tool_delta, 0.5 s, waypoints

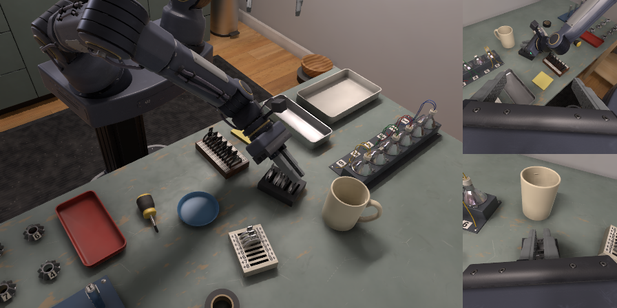R 179 606 527, 66 49 -57, -55 -20 -81, 11. L 125 383 878, -8 54 -84, -99 2 11, 110. Camera 666, 4 72 69, 100 -5 0

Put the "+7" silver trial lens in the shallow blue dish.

R539520470502493500489 L500500500500500500500
